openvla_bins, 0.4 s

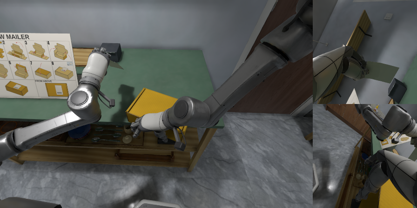R -25 129 573, -4 59 81, -96 -24 13, 104, tips 9 -10 133, 25 110 136, 6 113 135, -11 113 132. L -215 -183 604, -23 -46 86, -40 85 35, 0, tips 18 -49 132, 26 -59 136, 6 -58 136, -12 -53 131. Base. Camera 561, 0 -65 -76

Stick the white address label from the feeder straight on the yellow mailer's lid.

134 117 138 128 129 128 255 128 128 128 128 128 128 128 128 128 128 128 128 129 128 127 128 128 128 0 128 128 128 128 128 128 128 128 128 128 128 128 128 128 128
